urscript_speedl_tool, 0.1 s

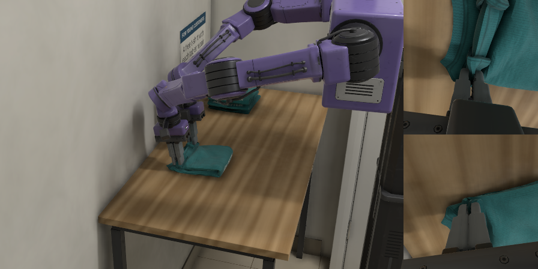R -23 803 1572, 14 99 -9, 94 -17 -30, 5. L -64 805 1446, 18 98 0, 94 -17 -29, 8. Base. Camera 842, 0 45 90, 100 -1 0

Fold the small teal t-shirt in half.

speedl(in_tool([0.000, 0.010, -0.033, 0.00, 0.00, 0.00]), a=5) # right
rq_move(255) # right
speedl(in_tool([0.000, 0.012, -0.033, 0.00, 0.00, 0.00]), a=5) # left
rq_move(233) # left
set_base([0.000, 0.000, 0.00])
